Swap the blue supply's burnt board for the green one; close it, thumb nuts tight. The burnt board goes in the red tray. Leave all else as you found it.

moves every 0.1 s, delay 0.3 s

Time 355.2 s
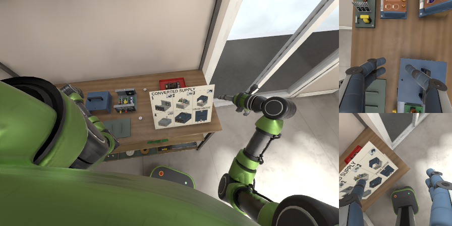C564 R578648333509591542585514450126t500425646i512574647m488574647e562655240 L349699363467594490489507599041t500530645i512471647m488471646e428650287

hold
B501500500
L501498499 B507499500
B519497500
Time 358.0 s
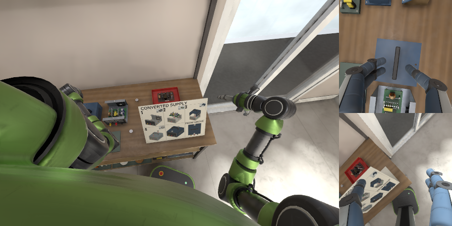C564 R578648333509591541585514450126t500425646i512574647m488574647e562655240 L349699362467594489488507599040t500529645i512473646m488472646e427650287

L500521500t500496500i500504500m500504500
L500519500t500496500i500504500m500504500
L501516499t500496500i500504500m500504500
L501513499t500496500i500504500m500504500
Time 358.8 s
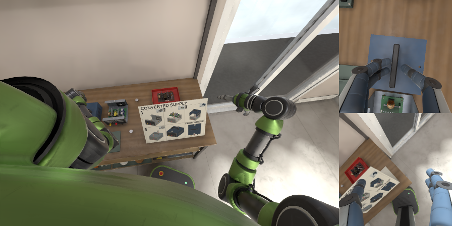C564 R578648333509591542585514450126t500425646i512574647m488574647e562655240 L349710363467594489489508599020t500519645i512483646m488481646e427649288

L500500499t500496500i500499500m500504500
Lt500496500m500499500
Lt500496500m500499500
Lt500501500m500501500
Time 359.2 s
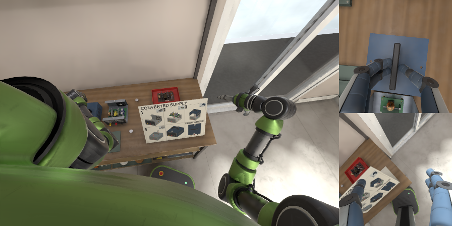C564 R578648333509591542585514450126t500425646i512574647m488574647e562655240 L349712363467594489489508599013t500514645i512483647m488485647e427649288

Lt500494497i500507498m500508498
Lt500486493i500514495m500515495
Lt500479489i500518493m500519492
L500499498
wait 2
L501493498
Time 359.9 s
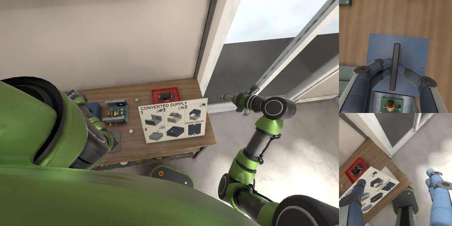C564 R578648333509591542585514450126t500425646i512574647m488574647e562655240 L349712363467594489489508599008t500511644i512486646m488486646e427649288

L501487498
L500474499
L501462499
L502449499
L506444499
L518446501
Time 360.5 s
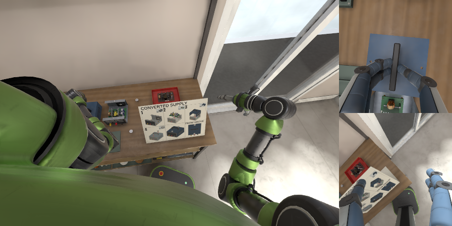C564 R578648333509591541585514450126t500425646i512574647m488574647e562655240 L349707363467594489489508599008t500511644i512486646m488486646e427650287

L533454503
L549466505
L559475506500499500500
L565483506
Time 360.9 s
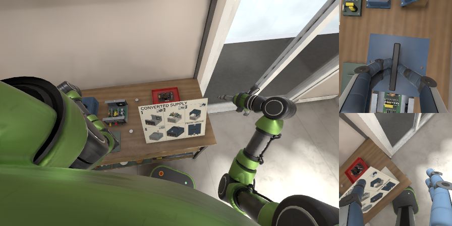C564 R578648333509591542585514450126t500425646i512574647m488574647e562655240 L352691363467594490489507599008t500511644i512486646m488486646e429650287

L567485507
L567486507
L567487507
L564489506499499499500
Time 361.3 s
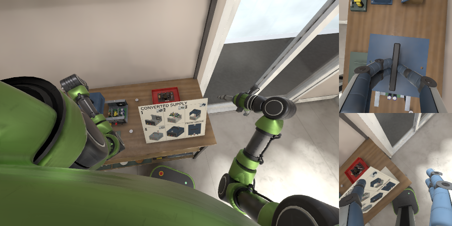C564 R578648333509591541585514450126t500425646i512574647m488574647e562655240 L370683365466594489488507599008t500511644i512486646m488486646e437653283

L559492506
L543503504
L526514502
L511518500500500500500
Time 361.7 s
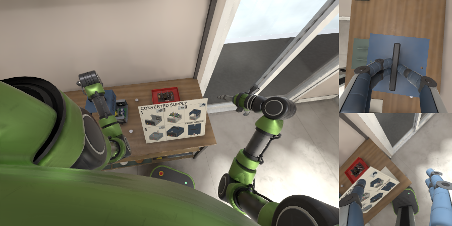C564 R578648333509591541585514450126t500425646i512574647m488574647e562655240 L389680368467594489488507599008t500511644i512486646m488486646e442654281

L504515499
L501509498
L500505498
hold
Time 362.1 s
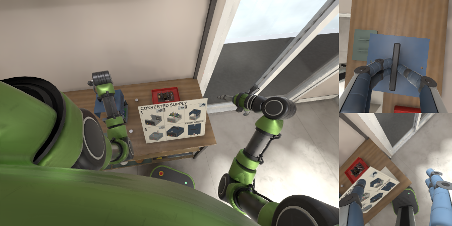C564 R578648333509591541585514450126t500425646i512574647m488574647e562655240 L400683369467594488487508599008t500511644i512486646m488486646e445654279

hold
L501498499
hold
hold
